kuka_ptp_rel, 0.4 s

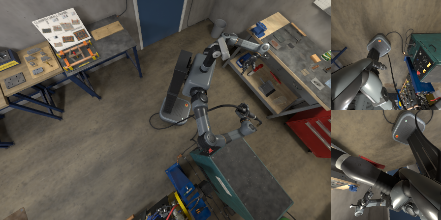R joints 73 93 -87 113 -9 58 -70, 482 -97 328, 20 97 16, -45 24 -86, 0, tips 16 38 120, 23 45 122, 6 44 120, -13 48 121. L joints 28 76 -23 80 -48 106 -72, 475 275 290, -11 -99 -4, 37 -8 93, 71, tips 17 13 122, 29 -105 124, 6 -44 74, -13 -41 66. Torso joints 704. Base. Camera -96 -615 1227, -3 29 -96, 95 31 7

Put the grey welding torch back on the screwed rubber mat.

R: PTP_REL {A1 0.06, A2 0.03, A3 0.02, A4 0.18, A5 -0.07, A6 -0.16, A7 0.12}
L: PTP_REL {A1 -0.20, A2 0.12, A3 0.12, A4 0.03, A5 0.08, A6 0.03, A7 -0.14}
L: GRIP(70.8)
SET_base({forward 114.4, left -9.5, turn_left -9.84})
